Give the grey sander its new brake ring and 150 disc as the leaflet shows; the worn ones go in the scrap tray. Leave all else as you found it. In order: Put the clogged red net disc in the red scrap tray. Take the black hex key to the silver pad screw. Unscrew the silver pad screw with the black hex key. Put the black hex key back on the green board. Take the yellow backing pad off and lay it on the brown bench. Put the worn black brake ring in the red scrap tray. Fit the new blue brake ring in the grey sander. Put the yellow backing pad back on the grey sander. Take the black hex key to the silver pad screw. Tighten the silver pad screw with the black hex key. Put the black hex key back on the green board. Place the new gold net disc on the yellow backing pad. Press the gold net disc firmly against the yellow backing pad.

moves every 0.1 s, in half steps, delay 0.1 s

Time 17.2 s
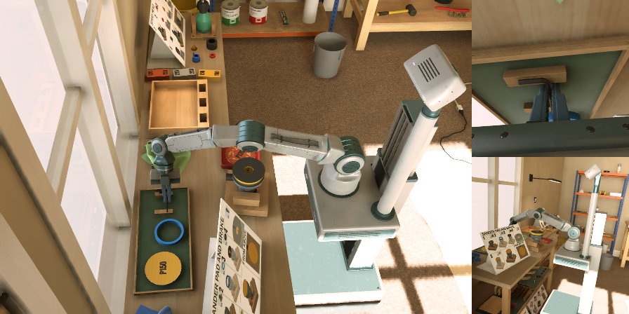C550 R444881508504586450600500508005e522797521

R500438500
R502446500
hold
R500500500500500500500
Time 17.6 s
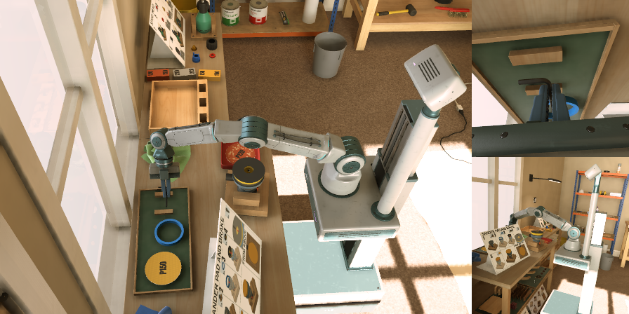C550 R444872508504587450600500508005e524792521

hold
R500494500
R506462501497494506500
R512424501495486511500
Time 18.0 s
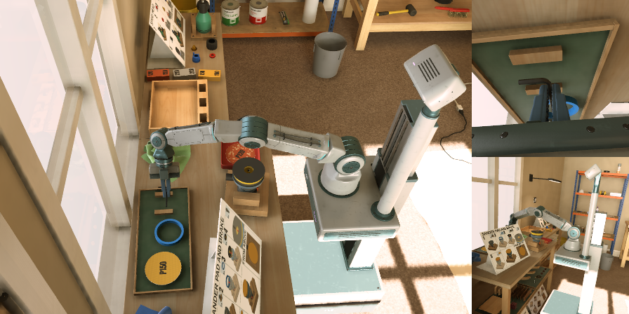C550 R444871508504587450600500508005e524792521

R514404502492478517500
R512408499492472521500
R512414499491470523500
R514412502491472525500
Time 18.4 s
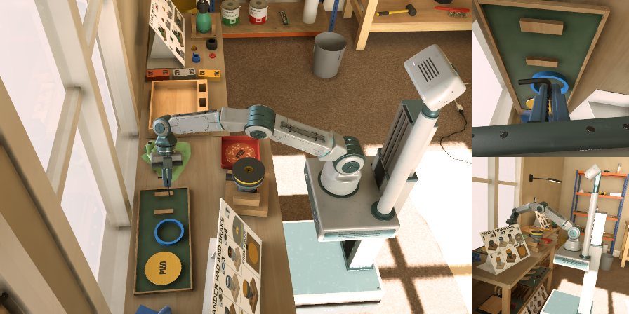C550 R446855508502584447597512521005e529781523

R516412502489472525500
R516414500489472525500
R520416500491472527500e533452508
R524416503493474527500
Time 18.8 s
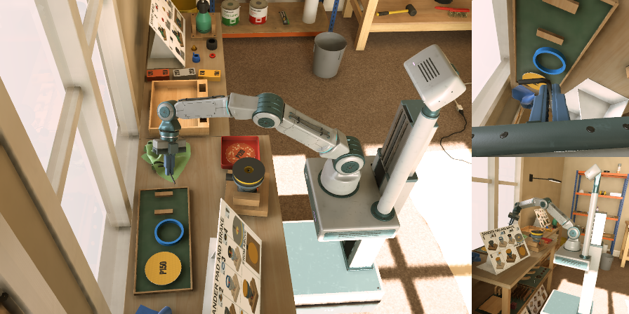C550 R449835508497580440585533540005e535770526

R530418501493474527500
R536422504491474527500
R546428505491474529500
R556436506493474529500
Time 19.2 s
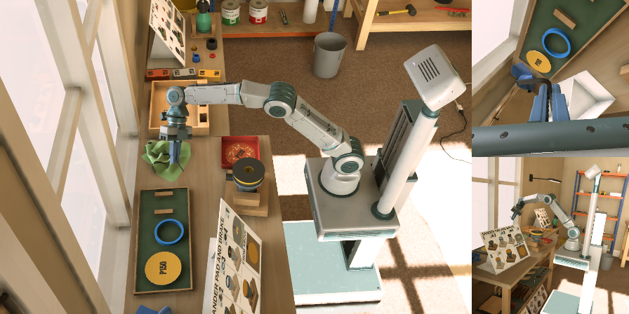C550 R456819508493575435568551552005e544760528

R568446508495476530500
R568458508494472532500
R545476507499458542500
R518492502506442555500
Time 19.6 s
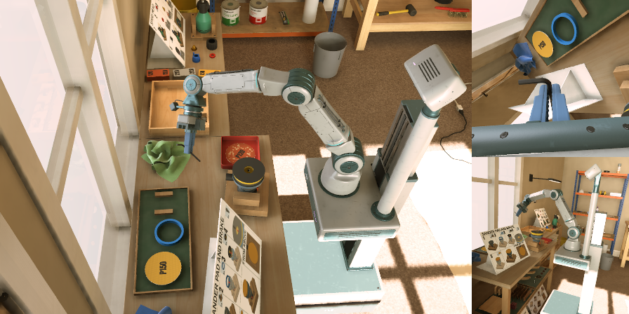C550 R469808510489570430544567560005e558748530

R500502500511436562500
R498500500511434564500
R500498502511434566500
R506500501509436563500
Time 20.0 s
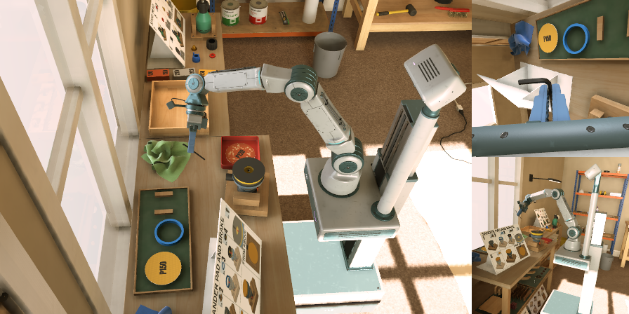C550 R469808510489570430483568571005e560747533

R534494504504452553500
R564486507499466540500
R583486512496476534500
R585494512494478532500
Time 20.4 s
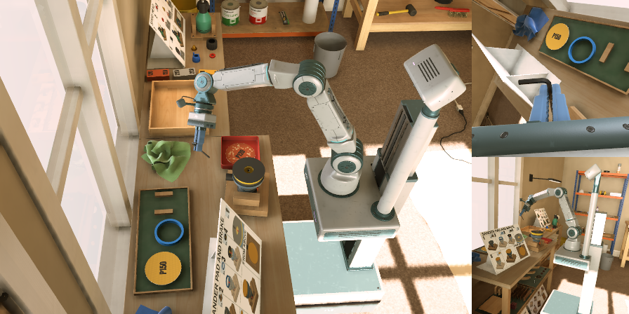C550 R478806511487568428440553560005e567743535

R583500512494478532500
R583502512496478532500
R585506510496478534500
R583512512496480534500
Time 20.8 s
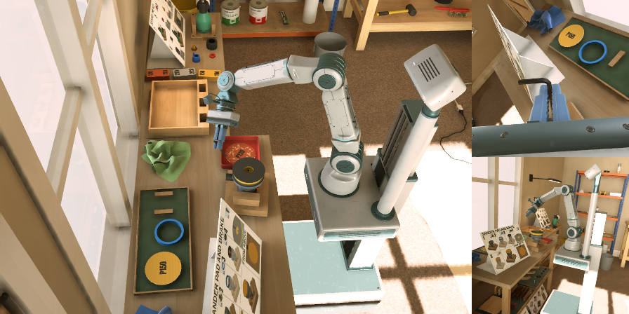C550 R495806514483562423421539549005e581736535

R581518511496480534500
R575528511498480534500
R568544508498480534500
R558558507498482532500
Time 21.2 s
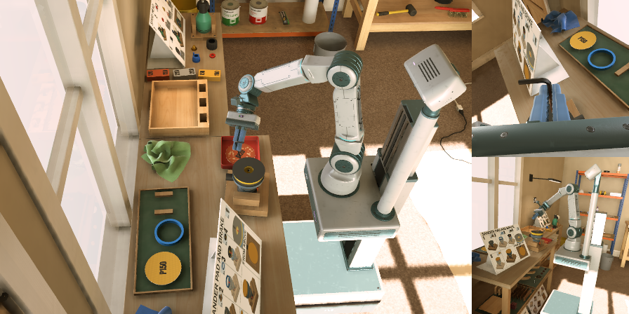C550 R511811516479555419409518536005e593733534

R549572508499486528500
R541576507499488522500
R526552503500494514500
hold
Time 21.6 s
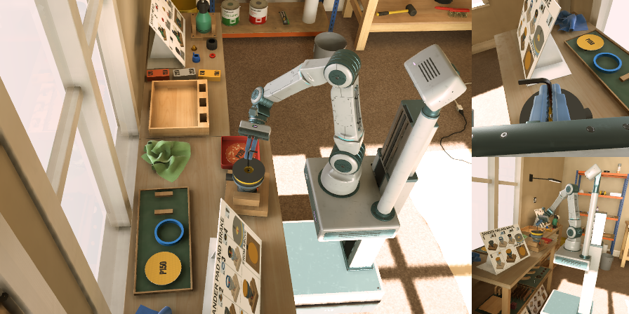C550 R520825517477550416404501527005e591733536

R502502500
hold
hold
R500500500500498500500
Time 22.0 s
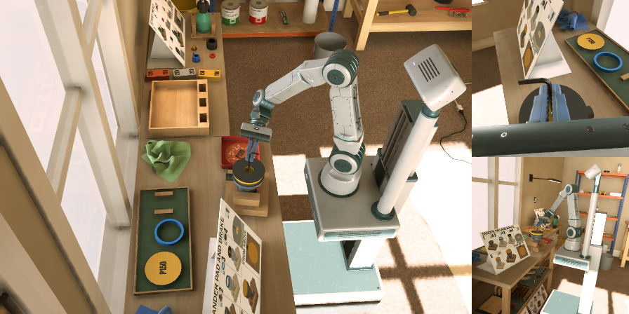C550 R521826517476550417404500527005e590734537

R500502500
R500508498
R500510498
R500508498
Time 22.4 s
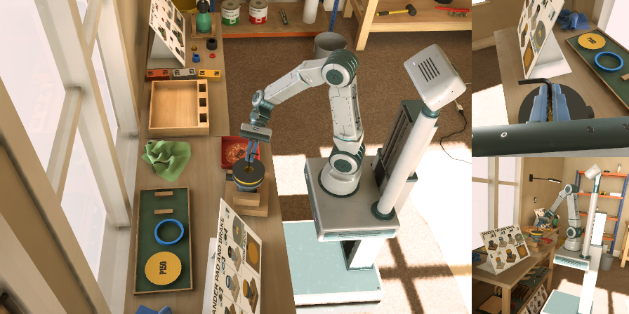C550 R521827517477550417404500527005e590734537

hold
hold
hold
R502504500
R502508500
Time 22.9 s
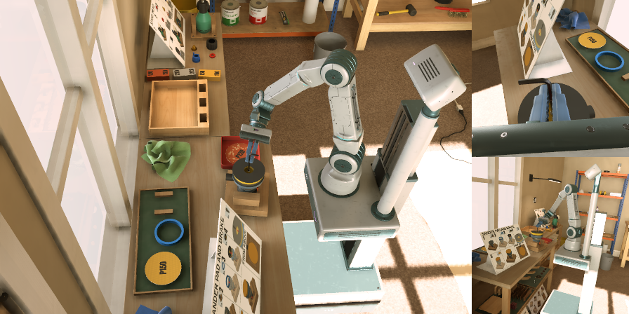C550 R521828517477550417404500527005e589734538

R500510500
R500508500500498500500
R500508500500488500500
R500508500500474498500
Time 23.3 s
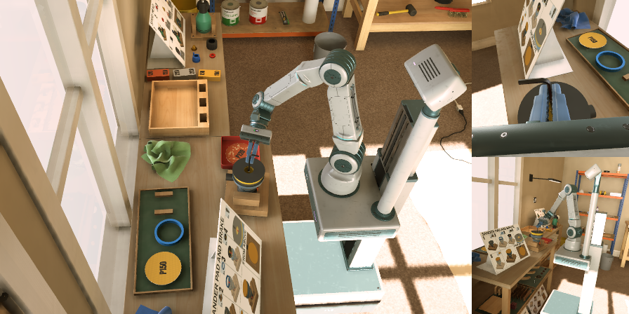C550 R521829517478550416403500526005e588735538

R500508500502466498500
R500508500502464500500
R502508500502468500500
R502506502502470500500e464514502
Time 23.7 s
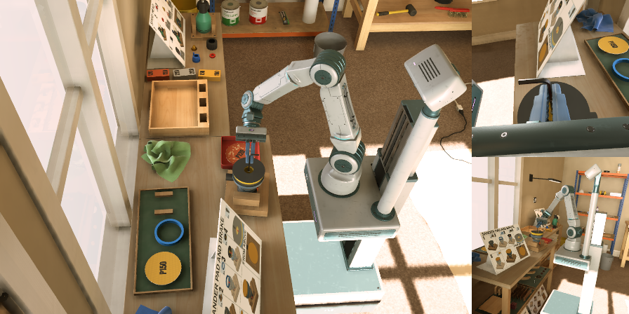C550 R521829517495549413400500506005e581737541

R502500502502480500500
R500500502502490500500
hold
R500500502500498502500
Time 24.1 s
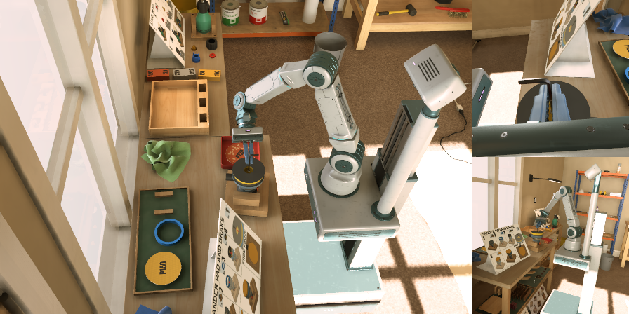C550 R522830517508550414400501491005e576739541

hold
hold
R500500502502500500540
R500500502502500500540
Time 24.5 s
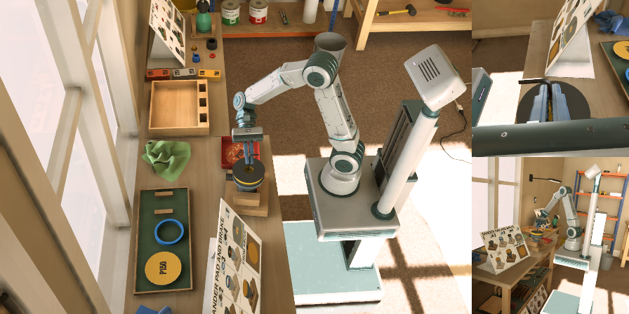C550 R522830517508550414400500490007e575739541

R500500500500500500540
R500500500500500500540
R500500500500500500540
R500500500500500500527
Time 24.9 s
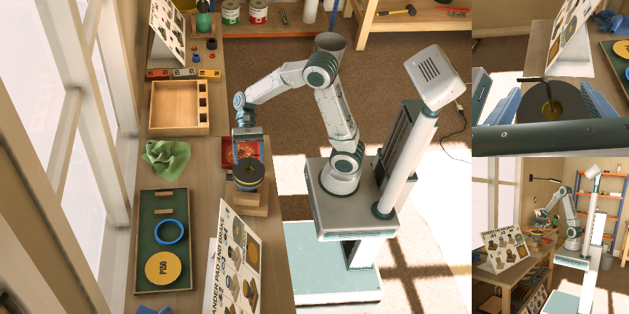C550 R522830517508550414400500490084e575739541

hold
hold
R500500500502500500500
R500494500516500502500
R500490500530500503500
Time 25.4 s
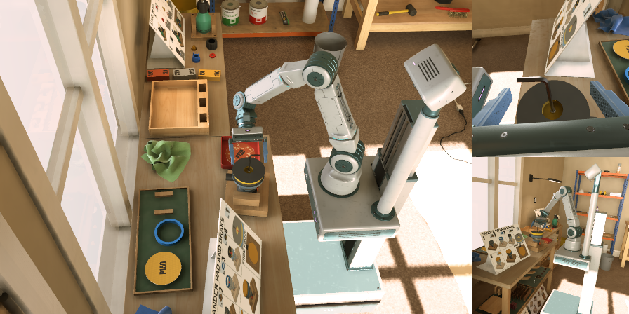C550 R522830517508550414400500490110e576739541

R502486498538500504500
R500486500540500503500
R500486502540500503500
R500486502540500505500
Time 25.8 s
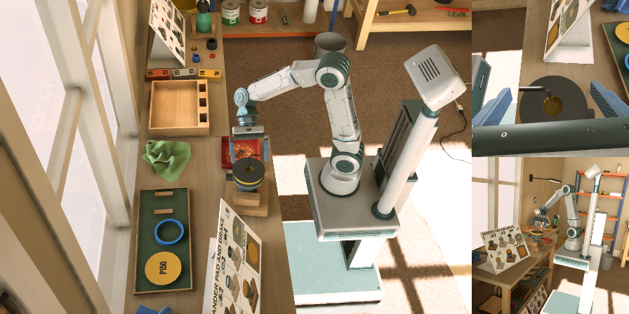C550 R522827517507569428400500490110e585735535

R500484502540500505500
R498484502540500505500
R498492502538500504500
R500500504536500504500
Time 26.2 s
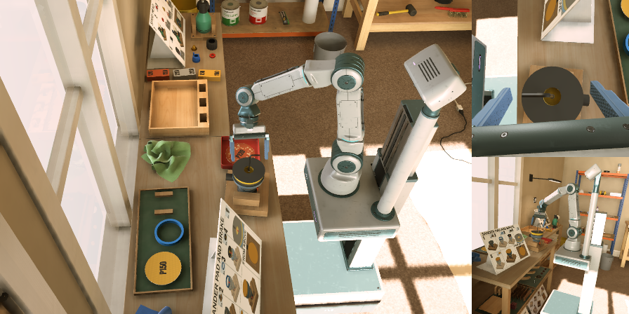C550 R522825517505585447400500491110e595732530

R502504504536500502500
R500504504534500502500
R500502504534500502500
R499502506534500504500
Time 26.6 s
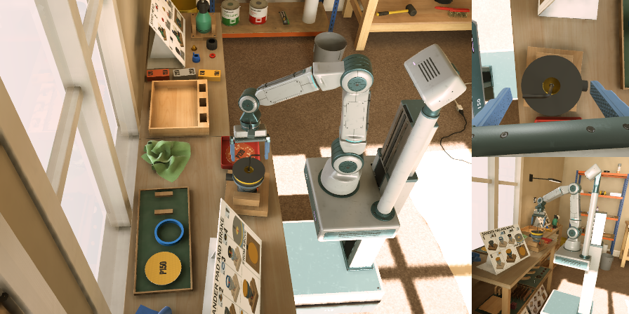C550 R522825518503596473400500491110e600731527

R500502504536500504500
R500502504534500504500
R498500504522500503500
hold
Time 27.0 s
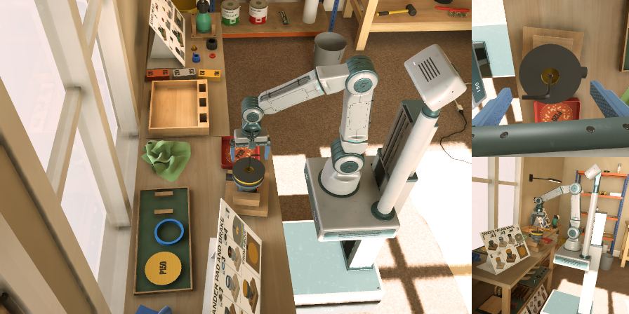C550 R521825519500600497400500491110e602731526

hold
hold
R504502498498500502500
R506502497498506504500
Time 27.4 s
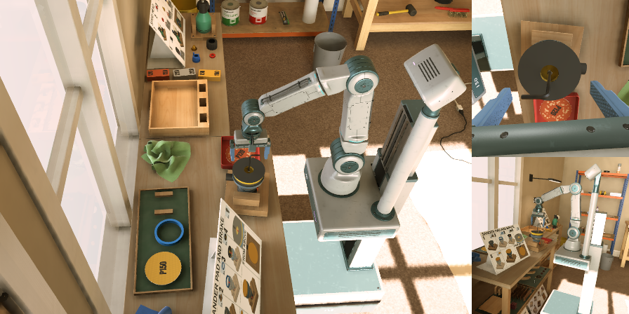C550 R521825519500600500400500491110e603731526

R504500498498544502500
R500500498498588500460
R498500500498612500500
R500500500498616500460
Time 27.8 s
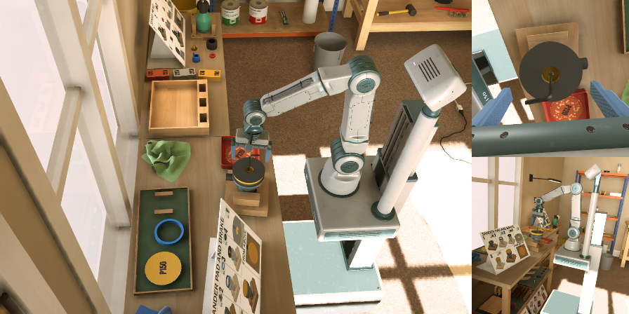C550 R522825518499600499402499520102e604731526

R502500500498618500469
R500500500498618500464
R500500500498616500500
R500500500498608500500
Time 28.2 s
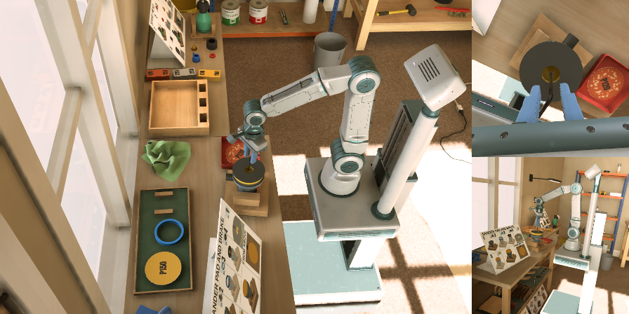C550 R522825518498600499448500586026e604731526

R500500500498572500500
hold
R500500500500506500500
R500500500500500500475
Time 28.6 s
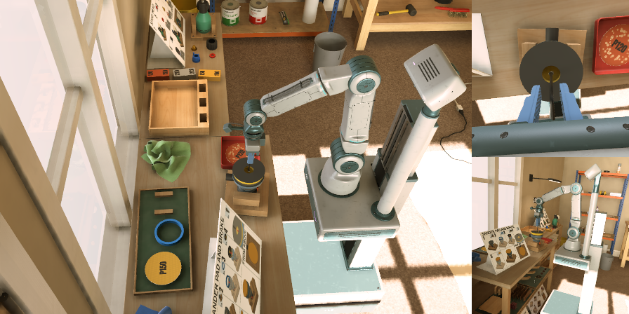C550 R522825518498600499498501600026e604731526

hold
hold
hold
hold
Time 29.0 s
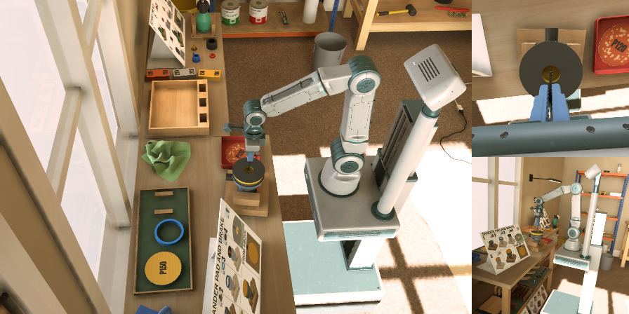C550 R522825518498600499498501600004e604731526

R500502500500500498500
R498502498500494496500
R498504498502458496500
R500504498500420498500
R500504500500398498500
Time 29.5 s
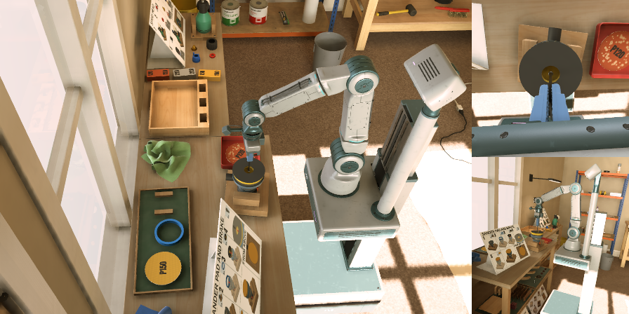C550 R522825518500600501480499598004e603731525

R500504500498392498500
R500504500500390498500
R500504498500392500500
R500504498500392500500
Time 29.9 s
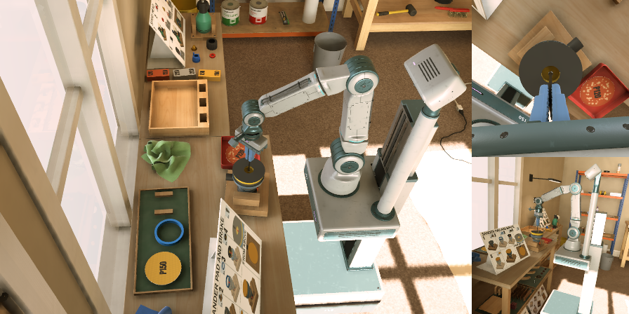C550 R522825518500600500419500559004e602731525

R500504498498392500500
R500504498498392498500
R500504498498392498500
R500504498500390500500
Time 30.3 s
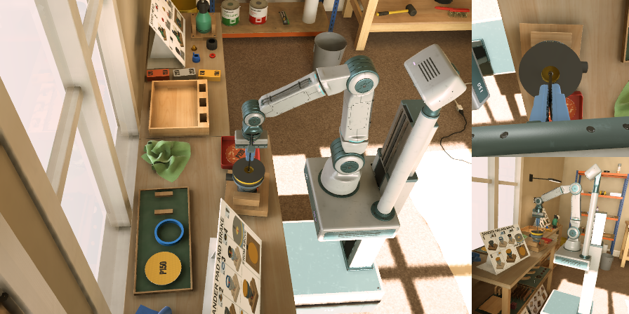C550 R522825518500600501401500488004e603731525

R500504498498390500500
R500504498498392500500
R500504500498392498500
R500504500500392498500
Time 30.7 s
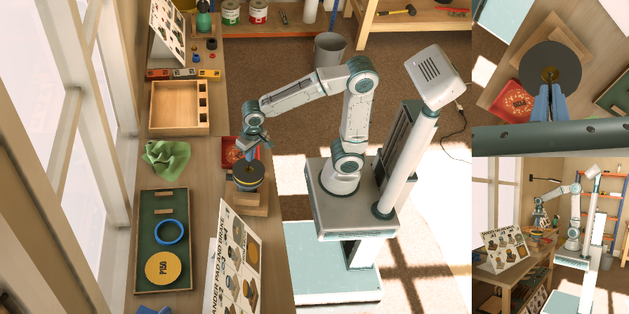C550 R522825518500600500436500423004e603731525

R500504500500398498500
R500504498500434500500
R500504500498472500500
hold
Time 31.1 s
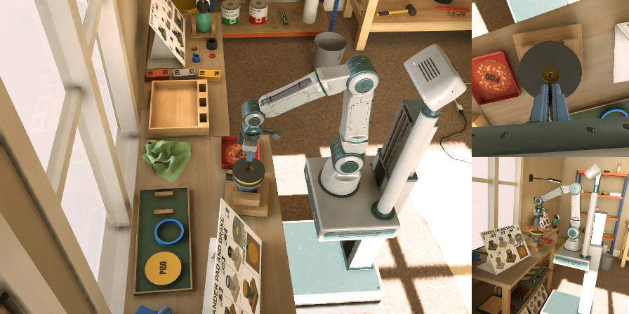C550 R522825518500600501487501401004e603731525

hold
R500504498500500500536
hold
hold
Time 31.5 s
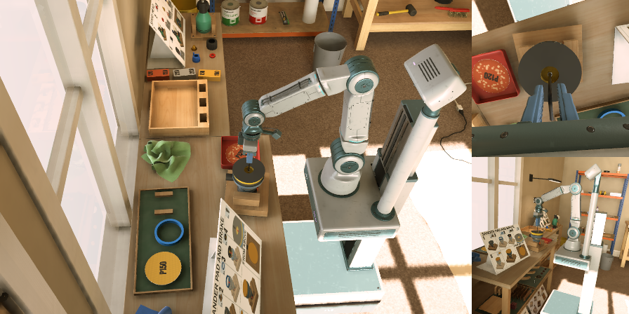C550 R522826518500600500488500401034e603731525

hold
R500498502500506500540
R500498500500542500540
R500500500500584500540
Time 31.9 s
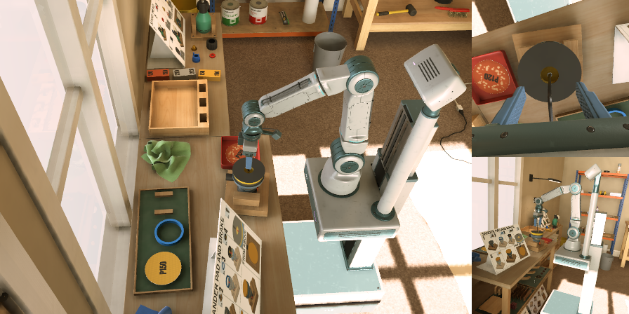C550 R522826518500600500484500401080e603731525

R500500500500608500500
R498500500500612502500
R500500500500610502500
R500500500500610500500
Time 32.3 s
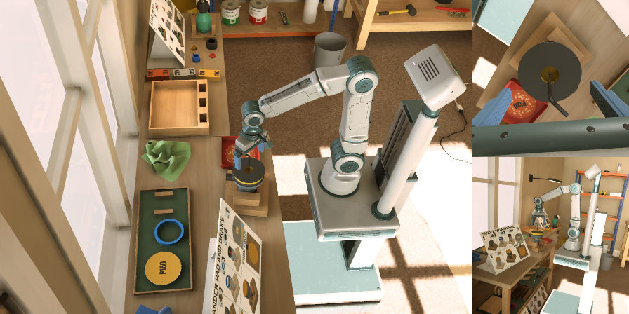C550 R521826518500600500422500438110e603731525

R500500500500612500500
R500500500500606500500
R500500500500568500500
R500500500500528500500
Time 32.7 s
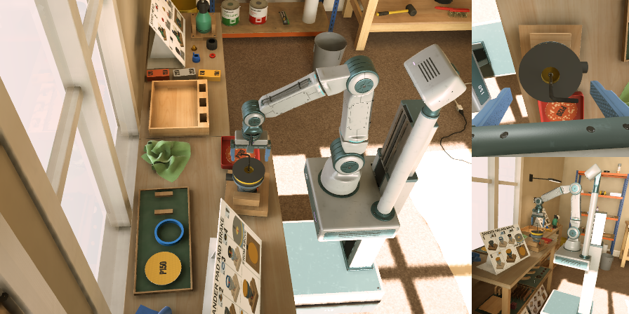C550 R522826518500600500400500507110e603731525

hold
hold
R498498502500498498500
R498496504498506496500
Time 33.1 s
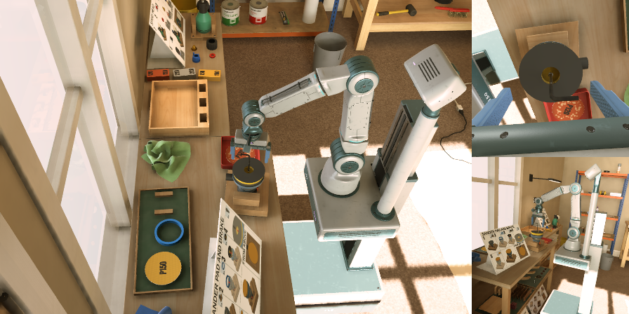C550 R522826518500600500401500512110e603731525

R498498502500544496500
R500498500500584498460
R500500500502606500500
R500500500502610500460
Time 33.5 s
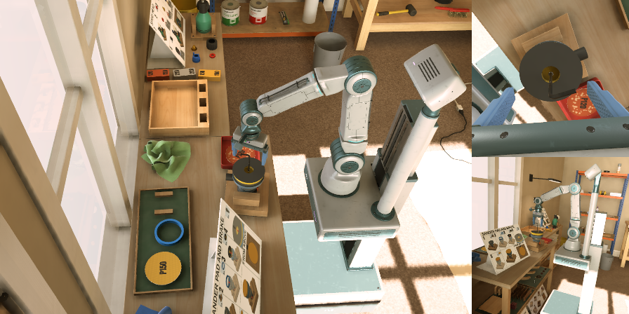C550 R521825518502600499412502548086e601731526

R500500500502612500469
R500500500502612500464
R500500500502612500500
R500500500502604500500
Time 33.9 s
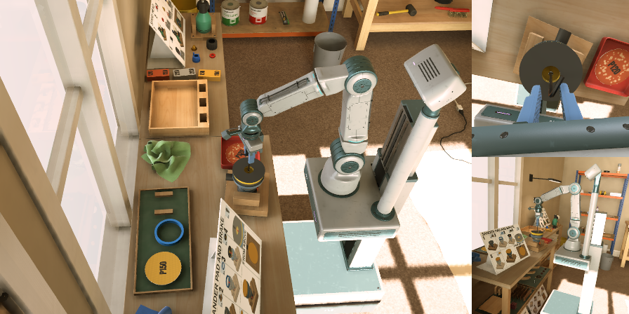C550 R521825518502600499463501593026e601731525

R500500500502568500500
R500500500500528500500
hold
R500500502500500500475
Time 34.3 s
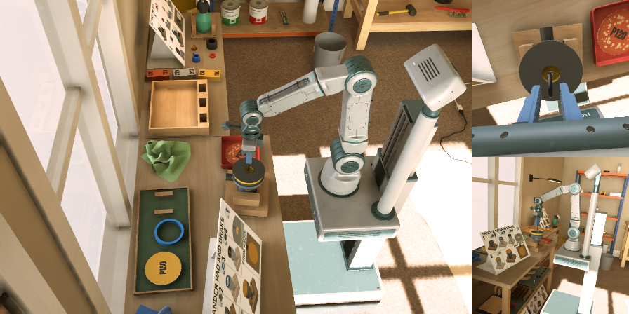C550 R521825518502600499512500599026e601731525

hold
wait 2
R500500500
R502502500500500502500
R502502498502492504500
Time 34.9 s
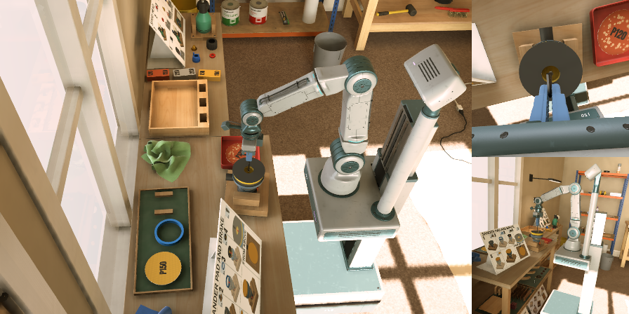C550 R521825518502600500512500599004e601731525

R502504498502456502500
R500504500500416500500
R500504500500394498500
R500504500500388500500
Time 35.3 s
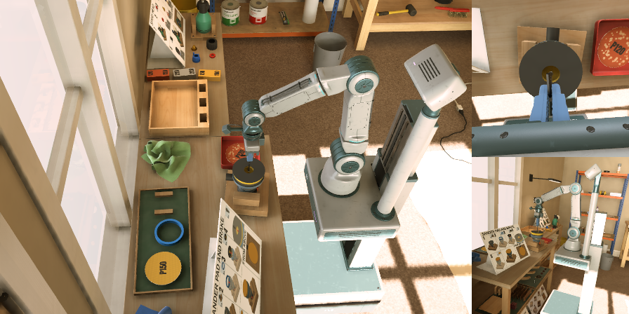C550 R522825518500600500484500599004e603731525

R500504500500386500500
R500504500500386498500
R498504500500388498500
R498504500500388500500
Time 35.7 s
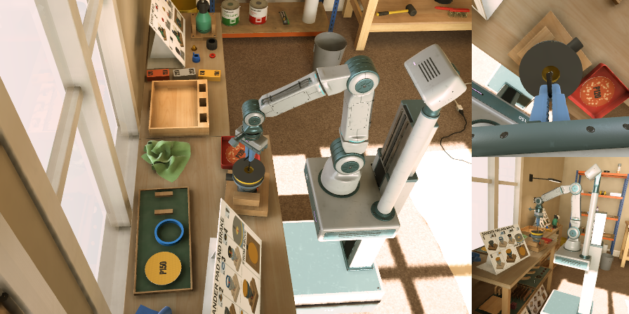C550 R522825518500600500425500566004e603731525

R500504500500386500500
R500504500500386500500
R498504500500386500500
R498504500498388500500
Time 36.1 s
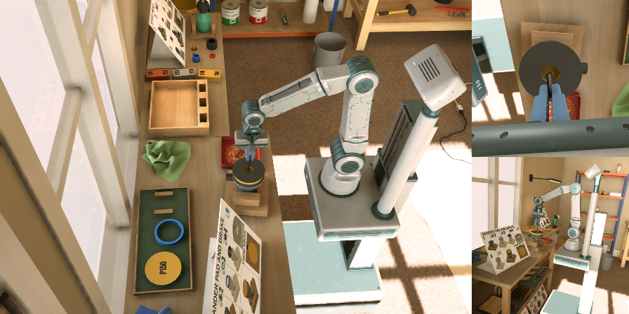C550 R522825518500600501401500484004e603731525

R498504500498388500500
R500504498500388500500
R500504498500386500500
R500504498500394500500
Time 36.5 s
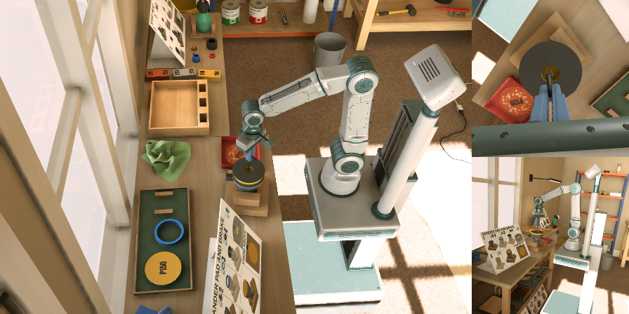C550 R522825518500600500441500419004e603731525

R498504500498430500500
R498504500498470500500
hold
hold
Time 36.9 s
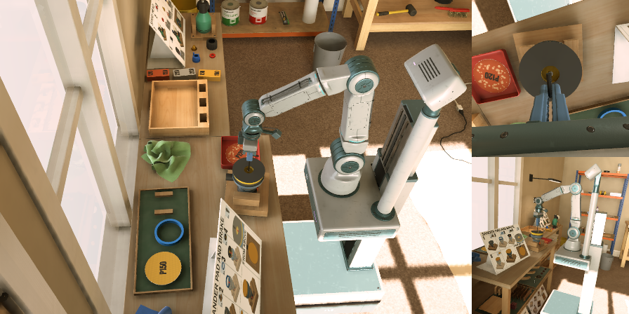C550 R522825519500600500488500401004e603731525

R500504498500500500536
hold
hold
hold
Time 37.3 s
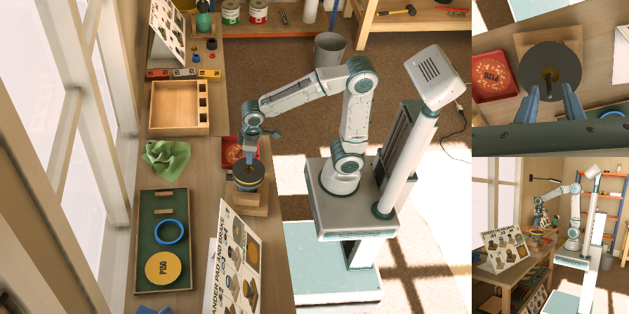C550 R522826518500600500488500401041e602731525

R500498500500508500540
R498500500500544500540
R498500500500584502540
R500500500500606502500
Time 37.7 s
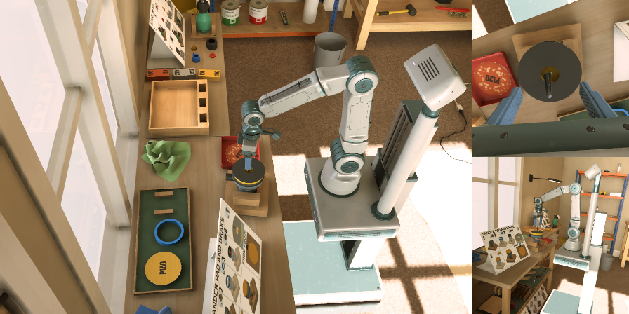C550 R521825518500600500477500403080e602731525

R502500500500610500500
R500500500500612500500
R498500500500612500500
R500500500500612500500
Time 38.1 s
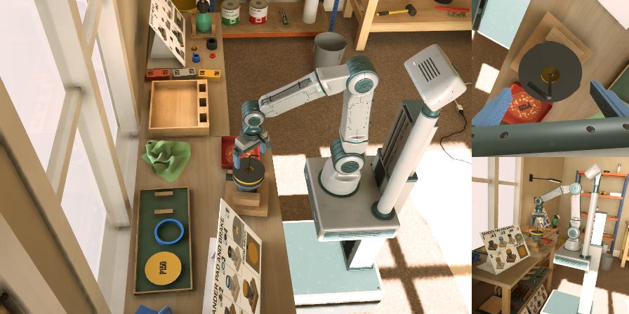C550 R522826518500600500416500445110e603731525

R500500500500604500500
R500500500500568500500
R500500500500528500500
hold
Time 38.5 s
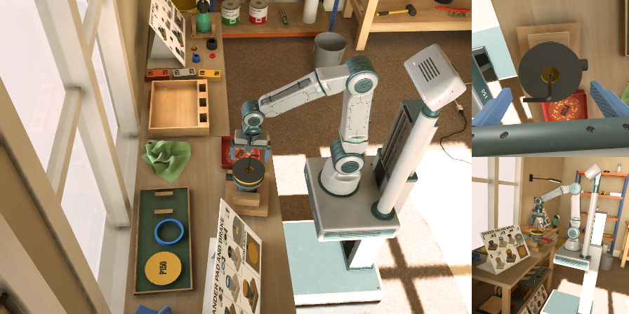C550 R521825518500600500400500510110e602731525

hold
R502498502498498502500
R502496504498506504500
R502496504498544502500
